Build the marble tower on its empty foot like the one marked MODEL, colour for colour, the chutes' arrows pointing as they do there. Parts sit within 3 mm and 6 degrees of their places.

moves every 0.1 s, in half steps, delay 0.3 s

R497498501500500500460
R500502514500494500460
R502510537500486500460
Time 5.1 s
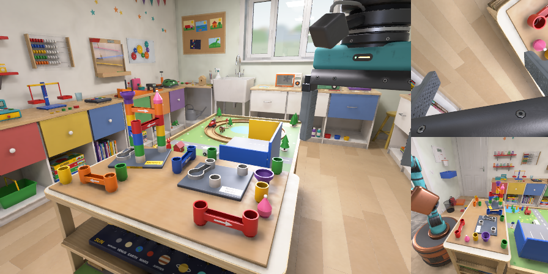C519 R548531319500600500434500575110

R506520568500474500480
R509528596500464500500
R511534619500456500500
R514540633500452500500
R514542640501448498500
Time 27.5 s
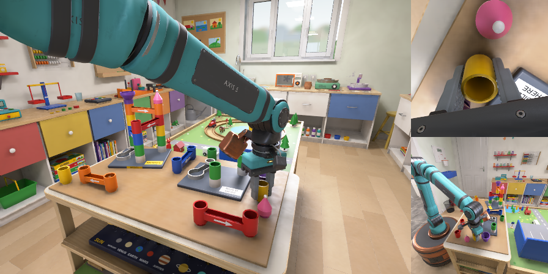C519 R538590382500600500407500464035

R476402608500530500500
R473422627500532500500
R470442635501534498500
R470462631503532499500
R475486610503526499500
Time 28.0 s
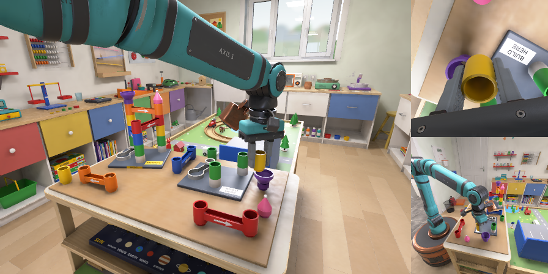C519 R535569394500600500403500477035

R480506582502520501500
R487512549
hold
R497502508
hold
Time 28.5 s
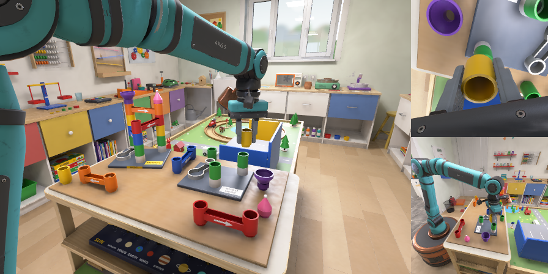C519 R531565416500600500400500496035

hold
hold
R499512497501502498500
R499526497
R499536497
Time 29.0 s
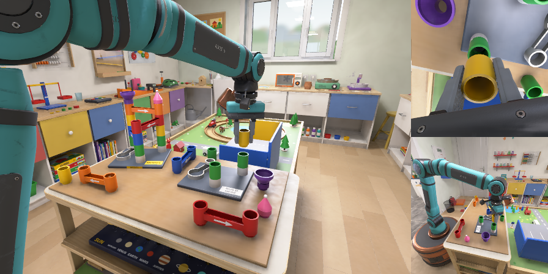C519 R530566418500600500400500497035

R501536498
R501532498
R501526498
R499522497
R499516497
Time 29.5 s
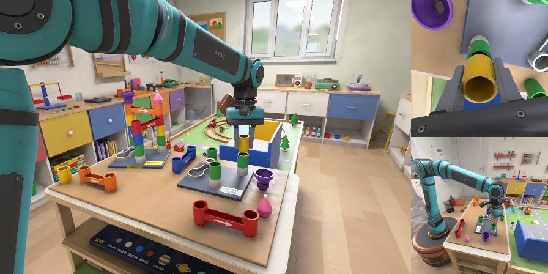C519 R530572418500600500400500498035

R499510497
hold
R498500499
hold
hold
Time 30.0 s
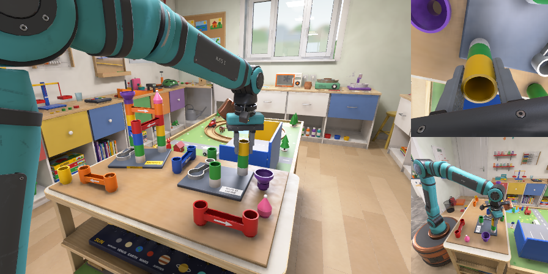C519 R530575418500600500400500498035

R498500499500500500521
hold
hold
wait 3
R502474501
R502452508500504500500
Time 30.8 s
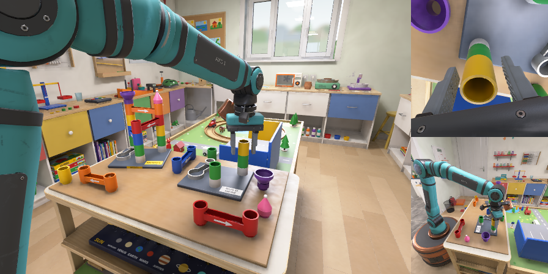C519 R530575418500600500400500498056

R503444543500510500500
R501456579500518500500
R490478615500524500500
R470498628500528500500
R438514622500530500500
R410524606502530501500
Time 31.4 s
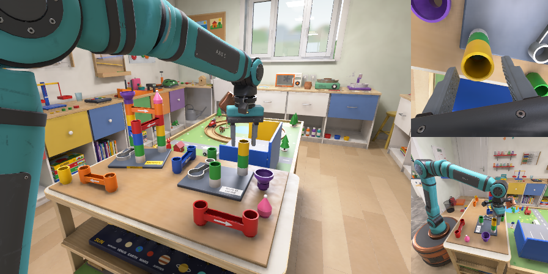C519 R531568427500600500400500505056

R391532580502528501500
R386538555502526501500
R402540530502522501500
R425540513501518498500
R453528503500512500500
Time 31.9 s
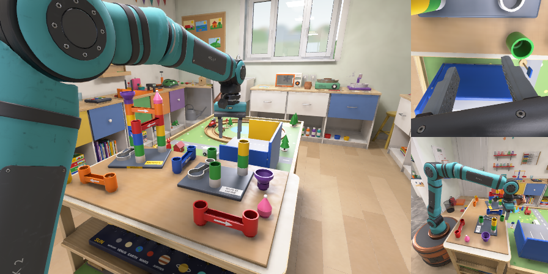C519 R517572446500600500403500523056

hold
hold
hold
R499498497
hold
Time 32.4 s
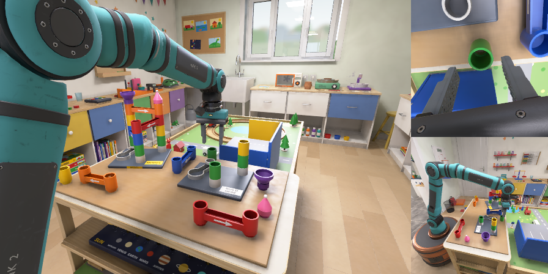C519 R505578449500600500405500532056

hold
hold
hold
R500498496
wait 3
R501522498
R501546498503500499500
R501570498
R501576498
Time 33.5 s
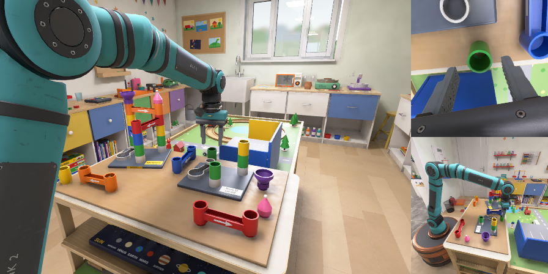C519 R505579448500600500405500532056

R499566497
R499548497500500500500
R499528497
hold
hold
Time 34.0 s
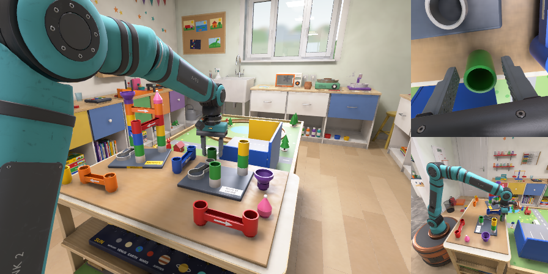C519 R506592449500600501405500532056

R499500497500500500460
R499498497500500500460
R499498497500500500460
R499498497500500500490
R499498497500500500490
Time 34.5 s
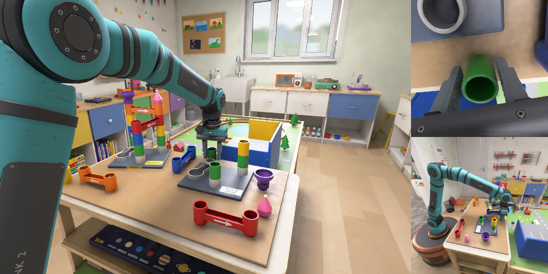C519 R506594448500600500405500532035

R501498498500500500490
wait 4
R499474497
R499450494
R496422476
R493410455
R491418430
R488434411
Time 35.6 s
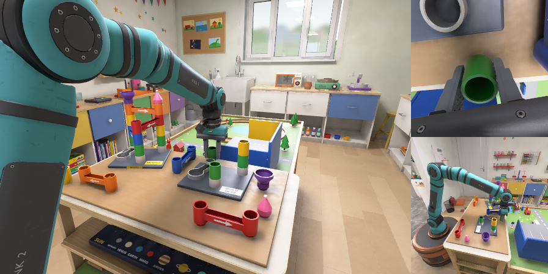C519 R506590448500600500405500532035

R487456409
R490474420
R492486445
hold
hold
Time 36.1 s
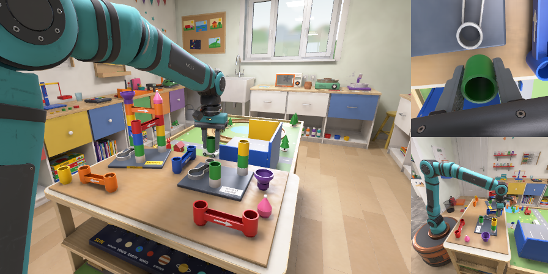C519 R504578435500600501405500532035

hold
hold
R499512494
R499528494
R498536496
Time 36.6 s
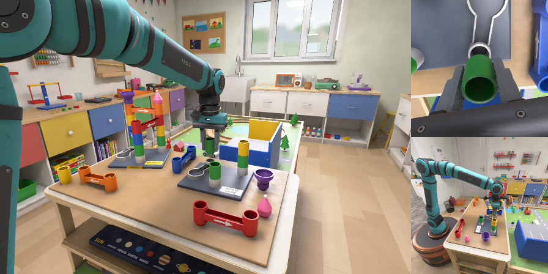C519 R503577430500600500405500532035

R499536497
R499530497
R499526497
R499522497
R499516497
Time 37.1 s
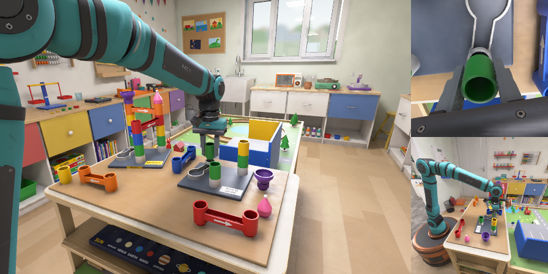C519 R503583430500600500405500532035

R499510497
hold
hold
R499500497500500500521
hold
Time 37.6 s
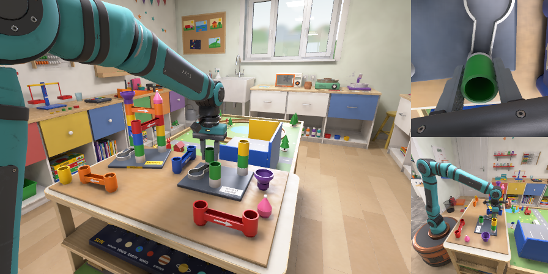C519 R503586430500600500405500532035

hold
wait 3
R501470498
R498442499
R493406500500502500500
R479388503500504500500
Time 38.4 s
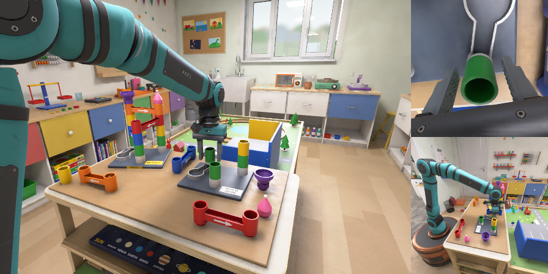C519 R503587430500600500405500532056

R442400513500506500500
R404430524500508500490
R378476531500508500500
R375512531500508500500
R398536525
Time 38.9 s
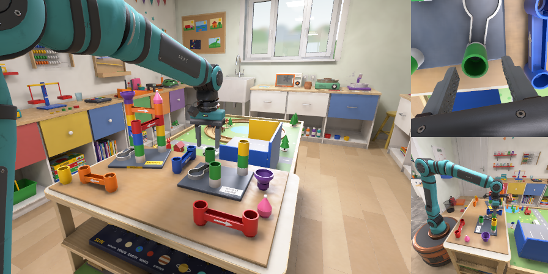C519 R499570431500600500406500534056

R428544516502506501500
R460534507
R480520501
hold
hold
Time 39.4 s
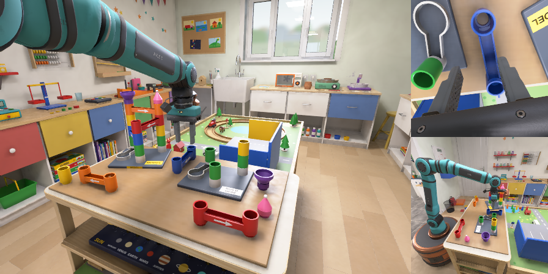C519 R479574436501600500408501538046

hold
hold
R503520507
R506544513
R509568520
R509576523
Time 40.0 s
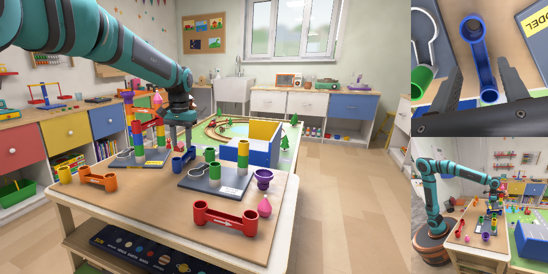C519 R477575437500600501408500539046

R508572517
R505560510
R502548504
R500536500
hold
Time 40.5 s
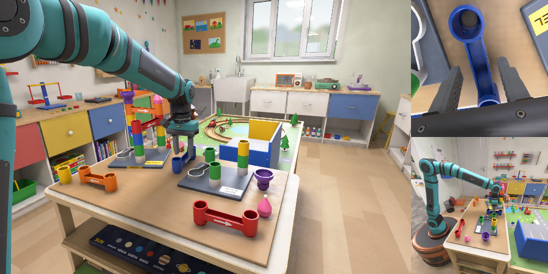C519 R479588441500600500408500539046

hold
hold
R501498498500500500460
R501498498500500500460
R501498498500500500460
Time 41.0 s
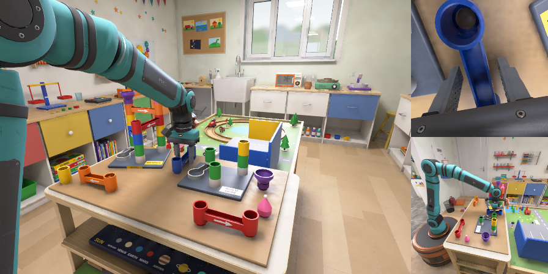C519 R479594441500600501408500539046

R499498497500500500475
hold
hold
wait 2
R499480497500508500500
R499462497500518500500
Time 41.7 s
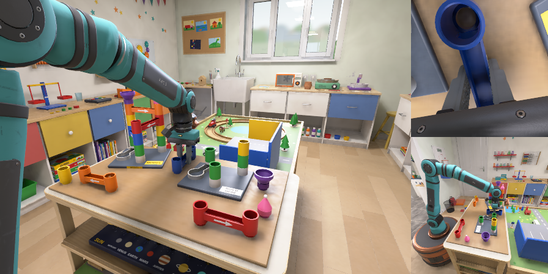C519 R479594441500600500408500539024

R502442497500540500500
R502434497500560500500
R503430495500578500500
R504430493500586500500
R507426490500592500500
R510426488500594500500
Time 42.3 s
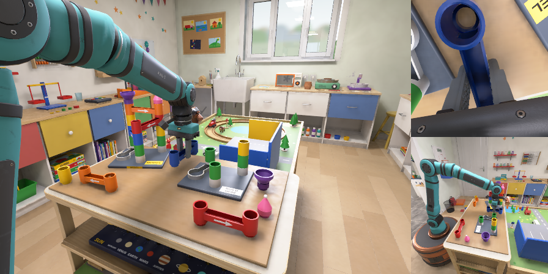C519 R479585441500600500422500562024

R514428483500594500500
R517430480500594500500
R522436474500594500500
R528440468500594500500
R535450461500596500500
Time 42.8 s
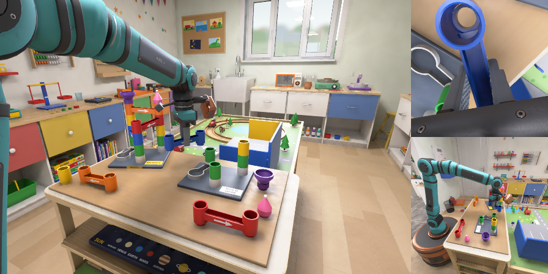C519 R481572439500600500472500596024

R541458455500596500500
R543470452498596499500
R547480449498594499500
R548490448497594501500
R549498446500594500500
